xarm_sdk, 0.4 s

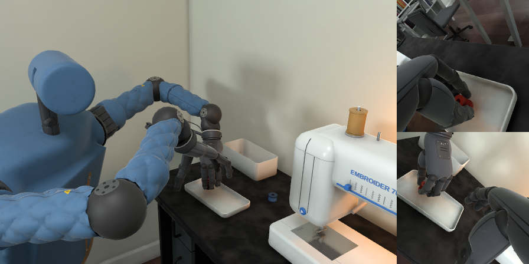R 493 124 141, 0 -1 -100, 64 77 -1, 96, tips 17 -26 116, 30 119 116, 6 120 117, -19 119 113. L 479 291 37, 0 1 -100, -26 97 1, 13, tips 17 -32 124, 25 -60 125, 6 -62 125, -13 -55 121. Camera 684 -707 628, -21 90 -38, 97 23 -1
right.set_servo_cartesian([493.4, 123.6, 141.1, -179.6, 0.2, 140.6])
right.set_gripper_position(850)
right.move_thumb(17.0, -25.8, 115.7)
right.move_index(30.5, 118.5, 115.6)
right.move_middle(5.6, 119.8, 116.8)
right.move_ring(-19.3, 119.1, 113.1)
left.set_servo_cartesian([479.4, 290.6, 36.6, 179.5, 0.1, -165.1])
left.set_gripper_position(115)
left.move_thumb(16.6, -31.6, 123.9)
left.move_index(24.7, -59.9, 124.8)
left.move_middle(5.6, -62.4, 125.2)
left.move_ring(-13.3, -55.2, 121.1)

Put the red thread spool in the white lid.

right.set_servo_cartesian([493.3, 123.3, 141.1, -179.7, 0.2, 140.6])
right.move_thumb(17.1, -26.3, 116.1)
right.move_index(30.7, 118.5, 115.6)
right.move_middle(5.6, 120.3, 116.1)
right.move_ring(-19.4, 118.3, 113.8)
left.set_servo_cartesian([479.5, 291.2, 26.0, 179.6, 0.2, -165.1])
left.set_gripper_position(0)
left.move_thumb(17.6, -39.9, 121.7)
left.move_index(24.7, -55.8, 123.5)
left.move_middle(5.6, -56.7, 123.2)
left.move_ring(-13.7, -55.1, 121.1)
